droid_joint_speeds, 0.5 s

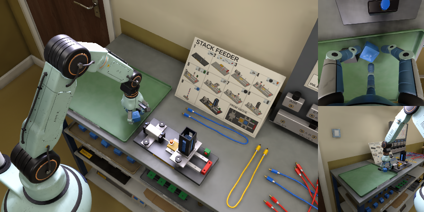R joints 6 26 116 1 33 -150, 434 -49 939, 0 0 -100, -80 60 0, 56, tips 0 -36 147, 31 18 146, -31 18 147. Torso joints 310. Base. Camera -181 -621 2104, 49 35 -80, 57 -82 -1

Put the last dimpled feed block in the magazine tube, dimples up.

[0.00, 0.01, 0.00, 0.00, -0.01, 0.00, 0.76, 0.000, 0.024, 0.000, -0.020, -0.010, 0.000, 0.020, -0.012, 0.000, 0.000, 0.000, 0.000, 0.000]
